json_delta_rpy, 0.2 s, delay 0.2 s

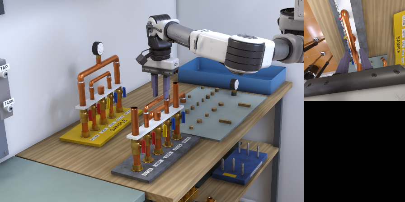R 623 209 213, 2 1 -100, 100 0 2, 28. Base. Camera -157 1541 756, 49 -80 -34, -86 -51 -4

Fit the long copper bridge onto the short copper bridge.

{"arm": {"position": {"x": 15.3, "y": -30.0, "z": 8.2}, "rotation": {"roll": 0.1, "pitch": 0.3, "yaw": 0.0}, "grip": 0.34}}
